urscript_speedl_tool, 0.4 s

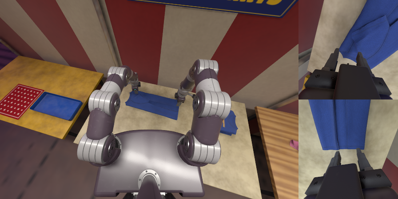R 241 812 440, 0 100 0, 11 0 99, 49. L -118 825 577, 0 98 19, 8 18 -98, 55. Base. Head 0 60. Camera 914, 0 87 50, 100 0 0

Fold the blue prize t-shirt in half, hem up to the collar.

speedl(in_tool([-0.004, 0.014, 0.013, -0.01, 0.00, 0.49]), a=5) # right
rq_move(126) # right
speedl(in_tool([0.037, 0.080, -0.015, 0.01, 0.02, -0.38]), a=5) # left
rq_move(113) # left
set_base([0.000, 0.000, 0.000])
set_head([0.00, 0.00])
